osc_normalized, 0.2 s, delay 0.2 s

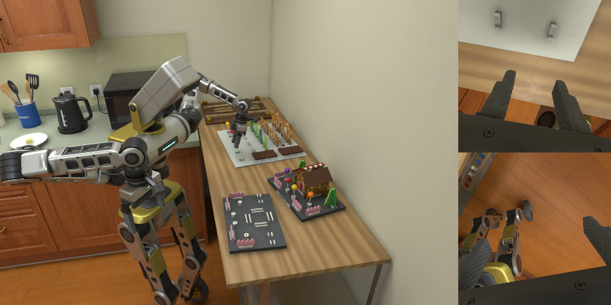R 287 -319 302, 0 0 -100, 0 -100 0, 110. L 137 466 108, -18 -17 -97, 66 -75 1, 45. Base. Camera 851 -803 914, -44 74 -51, 87 49 -3

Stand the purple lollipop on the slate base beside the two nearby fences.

[0.000, 0.000, 0.000, 0.000, 0.000, 0.000, -1.00, -0.147, 0.249, -0.001, -0.007, -0.003, 0.032, 0.18, 0.000, 0.000, 0.000]
